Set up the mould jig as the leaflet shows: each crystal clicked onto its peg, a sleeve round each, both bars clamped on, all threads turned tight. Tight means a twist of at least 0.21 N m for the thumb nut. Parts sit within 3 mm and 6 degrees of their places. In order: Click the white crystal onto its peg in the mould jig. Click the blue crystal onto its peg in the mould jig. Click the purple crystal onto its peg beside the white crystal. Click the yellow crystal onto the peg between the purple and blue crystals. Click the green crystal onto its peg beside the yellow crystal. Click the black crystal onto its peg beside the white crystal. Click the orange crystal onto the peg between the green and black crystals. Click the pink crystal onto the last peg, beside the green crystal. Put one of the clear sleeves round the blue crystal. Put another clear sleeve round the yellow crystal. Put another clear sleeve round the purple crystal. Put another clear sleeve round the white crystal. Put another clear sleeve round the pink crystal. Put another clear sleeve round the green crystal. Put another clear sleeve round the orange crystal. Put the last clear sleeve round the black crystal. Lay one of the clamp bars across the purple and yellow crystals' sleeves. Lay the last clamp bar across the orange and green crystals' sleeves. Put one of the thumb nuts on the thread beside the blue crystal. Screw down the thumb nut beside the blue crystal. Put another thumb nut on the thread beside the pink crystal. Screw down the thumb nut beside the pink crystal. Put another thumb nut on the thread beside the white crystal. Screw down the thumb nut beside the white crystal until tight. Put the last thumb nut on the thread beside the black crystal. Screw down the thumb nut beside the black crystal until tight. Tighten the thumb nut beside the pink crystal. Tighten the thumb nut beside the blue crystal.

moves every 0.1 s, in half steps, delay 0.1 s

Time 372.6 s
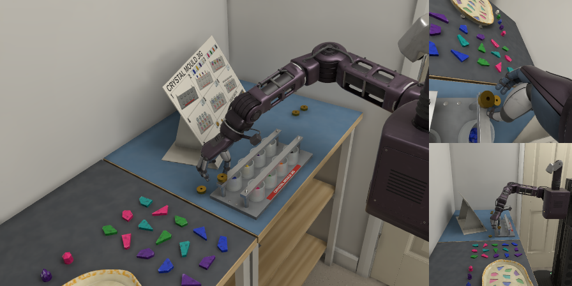C535 R489673455500600500404500471037t510514604i520564605m505563605r491534556l482533550e568614496

R560498490t508507500
R534500546t502503500
R493500574
R456502553
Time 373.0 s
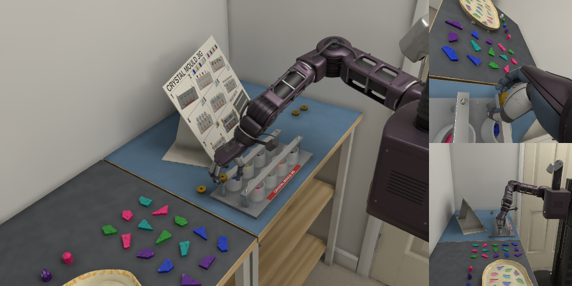C535 R498672452499600500404499471039t513515604i520563605m507569606r491534556l482533550e572611499

R442502507m499494499
R466500449m500499500e458496466
R506498424e473478472
R545496448e508478501
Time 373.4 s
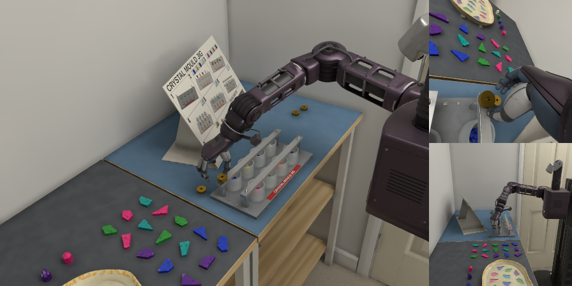C535 R489673455500600500404500471037t510514604i520564605m505563605r491534556l482533550e568613495

R561498492t508507500e536490527
R534500546e541496531
R494502572t501501500e526504520
R455502552m498494499
